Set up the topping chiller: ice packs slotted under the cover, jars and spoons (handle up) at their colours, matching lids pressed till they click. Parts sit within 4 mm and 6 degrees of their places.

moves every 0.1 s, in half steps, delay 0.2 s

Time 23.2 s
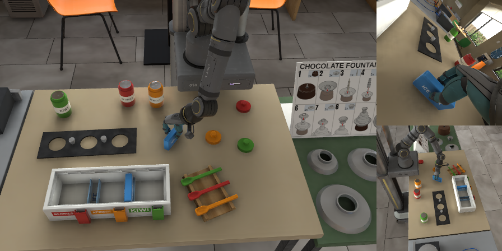C551 R494734430500600500412500547016t513525605i517553605m504553606e532621459

R494462494500496502500
R481440481500490504500
R464424463502486506500
R444422442502482508500
R429426427502480510500
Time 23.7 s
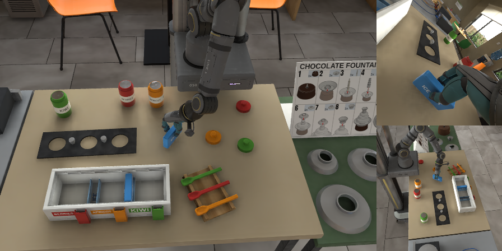C551 R493729429499600500411499545016t513525605i517553605m504553606e532618462

R419438417502478510500
R414446411502478510500
R410456410500478510500
R410462408500478510500
R408470406500478510500
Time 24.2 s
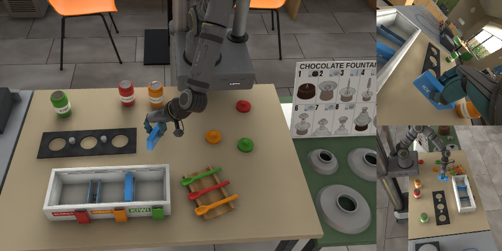C551 R478714414493600502405493531016t513525605i517553605m504553606e527617462

R408474404500478510500
R406480404500476510500
R406486404500476510500
R406496404500476510500
R408506406500476512500
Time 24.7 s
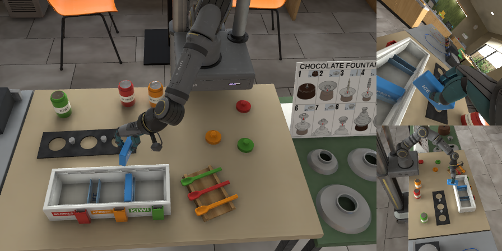C551 R459708394486599501402486516016t513525605i517553605m504553606e520625453

R414520411500476512500
R427534423500476510500
R448542444500480508500
R469544467500486506500
R487530485
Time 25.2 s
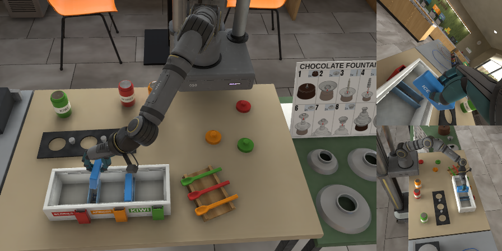C551 R440709375478598500402478499016t513525605i517553605m504553606e509642444

R496516494498496502500
hold
hold
hold
hold
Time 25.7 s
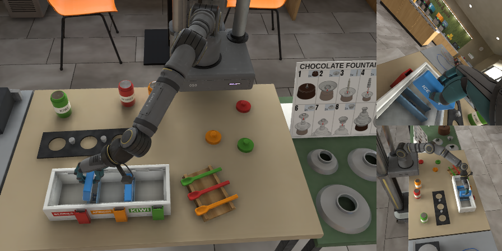C551 R436715370476597498403476492016t513525605i517553605m504553606e505650442

hold
R500498502
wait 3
R500502502504496500500
R502504502508492500500
R502506502
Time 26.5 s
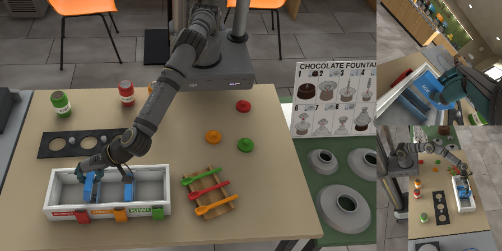C551 R436715370476597498403475492016t513525605i517553605m504553606e506649442

R500510500
R500522500
R500536500
R500544500
R500546502
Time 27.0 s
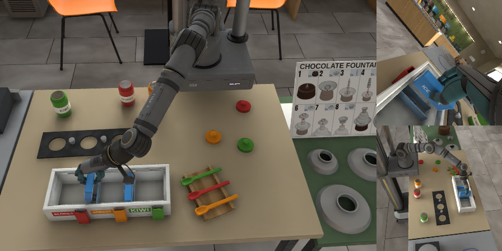C551 R436717371476597501404476488016t513525605i517553605m504553606e505650442

R502534502
R506520502
R510510500
R508506500502500498500
R500510500502500488500
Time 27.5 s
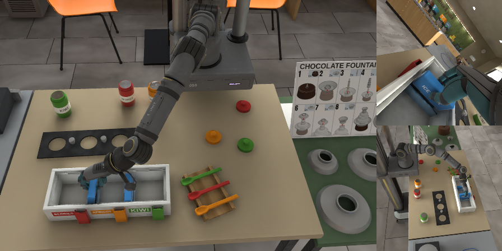C551 R436725371476597500404476488016t513525605i517553605m504553606e505655441

R490516500503500476500
R482526499503500464500
R480532499502500460500
R484526499501500470500
R492512500501500484500
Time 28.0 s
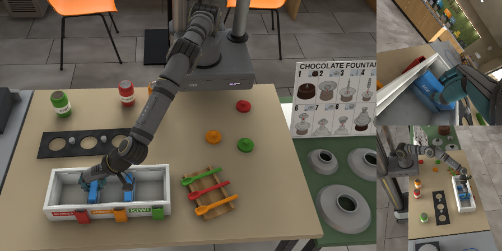C551 R436728371486599502402486488016t513525605i517553605m504553606e500658442

R496500500500500494500
hold
hold
R500500500t500512496i500492497m500495498
Rt500504499i500497499m500498499
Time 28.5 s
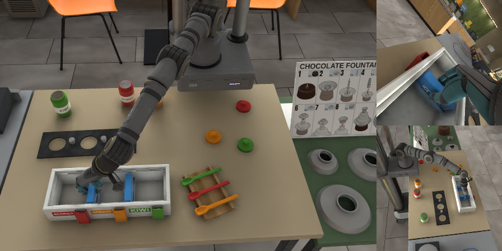C551 R435732371500600503401500488016t513525605i517553605m504553606e494665444

Rt500499500i500501500m500501500
Rt500499500i500502500m500502500
R500496500t500499500i500502500m500502500
R500492500t500501500i499500500m501500500
R500478502t500497500i500503500m500503500
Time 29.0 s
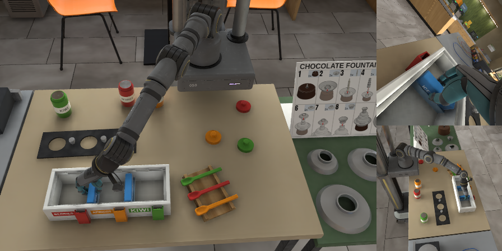C551 R435732371500600503401500488020t513522605i517555605m504555606e494665444

R500460504t500493500i500507500m500508500
R500432508
R499408516
R499394534
R498396556e514370537
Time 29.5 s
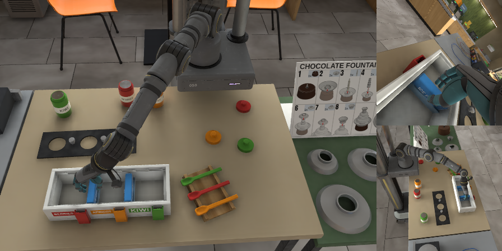C551 R434726371500600503401500488031t513517605i517561605m504561606e494659444

R497418582i501500500
R496448604498502500500
R495486618
R495514624t500501500
R495540622
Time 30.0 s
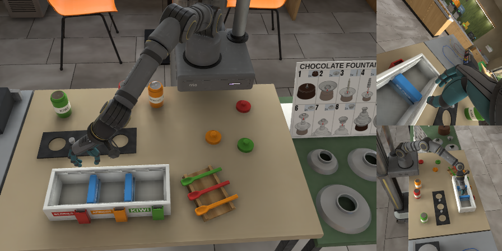C551 R434707383499600502401500488035t513515605i518562605m504563606e498633452

R495554618500502498500
R497566612
R496572606
R496576596500502500500
R497574584
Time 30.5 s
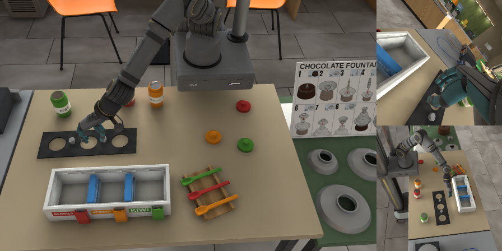C551 R433714409500600500401500489034t513516605i518562605m504563606e502621460

R497562564
R498548542
R499528522
R500514508
hold
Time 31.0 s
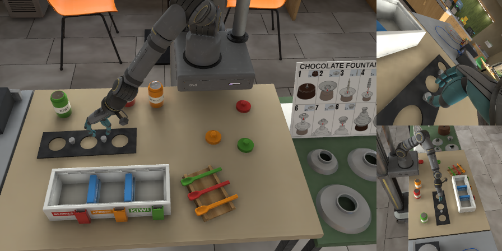C551 R432729425500600500401500490034t513516605i518562605m504563606e505624456

hold
hold
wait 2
R500514500
R500530500498500500500t500503500i500497500m500496499
R502542500t500506500i500495500m500494499
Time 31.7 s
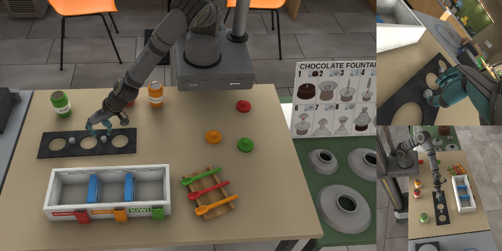C551 R432731426500600500401500490034t513516605i518562605m504563606e505626454

R502540498
R500526498t499505500i500495500m500495500
Rt499505500i500495500m500496500
Rt500505500i500495500m500496500
R500500500t500499500i500495500m499495500
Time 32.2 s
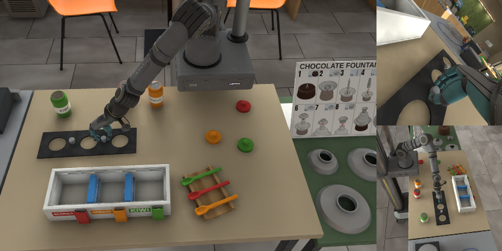C551 R432738426500600499401500490020t513523605i518555605m504556605e506632450

Ri500495500
Ri499500500m500495500
Rm500495500
Rt500502500i500499500m500499500
Rt501509498i500494499m500499499
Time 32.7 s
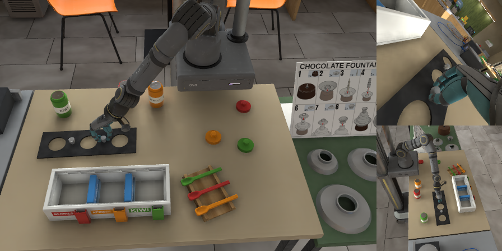C551 R432738426500600499401500490016t512522605i518552606m503550605e506632450

Rt501513497i500491498m500498499
Rt501511497i500494498m500498498
Rt501512496i500493497m501496498
Rt501513496i499492497
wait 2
R500482500
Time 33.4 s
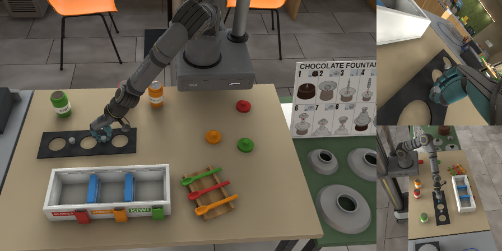C551 R432738426500600499401500490013t513524604i518550605m504550605e506632449

R500462500
R500432500
R502412496e487428563
R511398482502502502500t501513496i500490496
R522396461506500504500t501514496i500489496m500494497
R537406436508500508500t501516495i499487495m500492496
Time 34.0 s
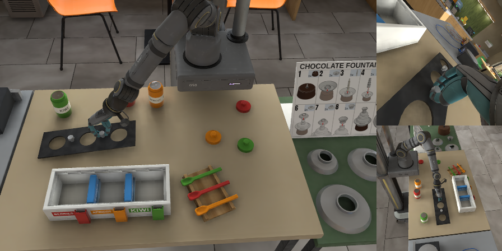C551 R432729426500600499401500490013t513525604i518551606m504551605e506624455

R549420418508500508500
R556438406508500508500
R562450397506500508500
R564460393506500508500
R566468391506500510500
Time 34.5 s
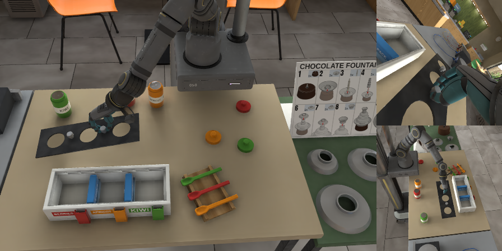C551 R441709411495600505401496490012t512526604i518551605m504551605e510617462

R567478389508500510500
R565488389508500510500
R564500393508500510500
R556512406508500510500
R543524430506500508500
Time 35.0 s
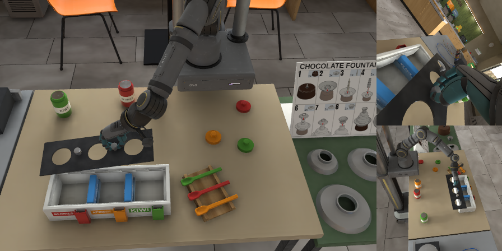C551 R453704391490599510401491490012t512526604i518550605m504551605e514624454

R528528455504500506500
R513522477
Rt503515495
hold
hold
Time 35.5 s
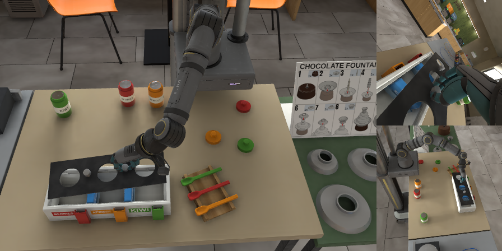C551 R462708377485598515401486489012t512526604i518550605m504551605e516637445

hold
hold
R500504500500504502500
R500512500502508504500
R500518500
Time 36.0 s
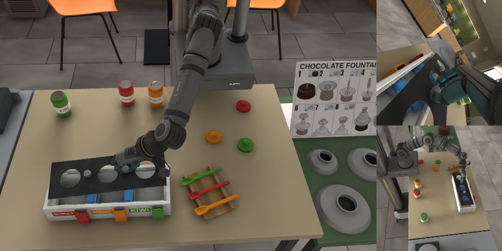C551 R462709376485598515402486489012t512526604i518550605m504551605e516638445

R500522500502504502500
R498526500
R498532500500500498500
R498526492500498498500
R499514484500494498500
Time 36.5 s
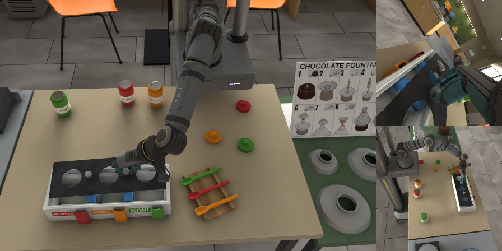C551 R462713376484597516401485493012t512526604i518550605m504551605e516642443

R501504478500482500500
R503498478500472500500
R501500484500476504500
R498504490498488506500
R498516496498500512500
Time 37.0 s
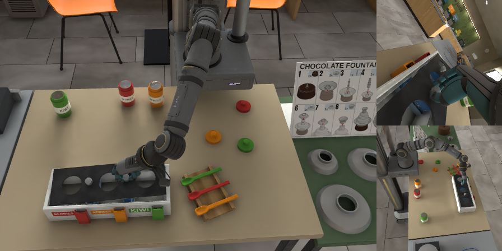C551 R462717373484598515402486485012t513526604i518550605m504551605e516644443

R502524498497504514500
R504522500490506510500
R502516500482504503500
R498512504476502497500
R498512506472500497500e508468512
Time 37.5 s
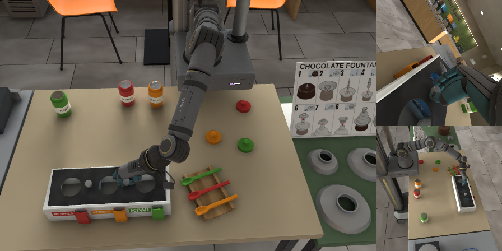C551 R462720372477596513404480482012t514525604i517551606m504550605e518646442

R500508506480500497500e504474510
R500504502488500498500e502486506
R500502500t500514496
R500502500
hold
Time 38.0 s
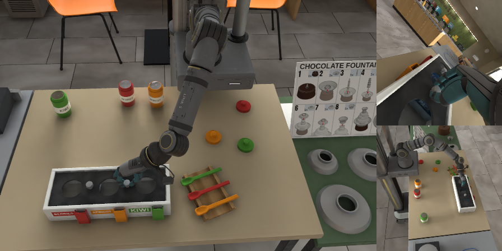C551 R462722373479598498403479486012t514526604i517551605m503550605e520642443

Rt500511497i500490496m500494497
R500504500t500504499i500497499m500498499
Rt500499500i500501500m500501500
Ri499501500m500501500
R500502500t500498500i500501500m500502500
R500500500t500498500i500502500m500502500
R500496500t500498500
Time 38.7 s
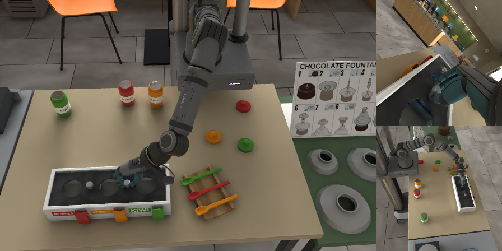C551 R462722373479598498403479486016t513524604i517553606m503552605e520642443

R498488500502494500500t500492500i500509499m500509499
R498482502502486498500t500487501i500514500m500514500
R498476506502474498500t500483501i500517500m500517500
R500476512504466498500t500482500i500517500m500518500
R503476516504458500500t500485500i500514500m500515500
